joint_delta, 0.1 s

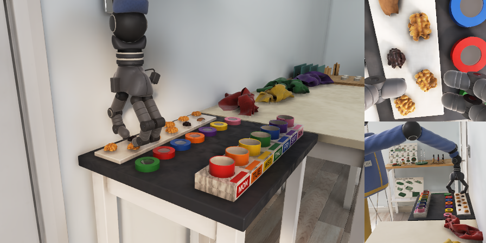R joints 108 -9 -117 80 -64 22 -14, 747 265 31, 0 0 -100, -97 -23 0, 44, tips 0 -35 159, 15 32 160, -15 32 160. Torso joints 566. Camera 122 525 274, 81 -51 -28, -53 -85 1

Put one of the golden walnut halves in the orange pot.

R497500499500502496501495t500503500i500497500m500498500
